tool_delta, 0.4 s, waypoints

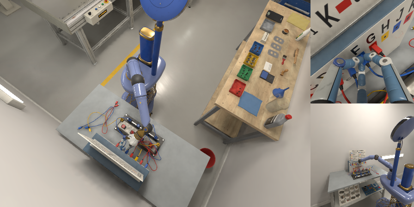R -152 1116 96, -68 55 -48, 2 67 74, 4, tips 0 -5 142, 12 5 146, -12 5 146. Base. Camera 1315, 7 92 38, 100 -7 0

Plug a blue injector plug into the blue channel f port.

R501501499500500500542t500473505i514511501m483512501 B500500500
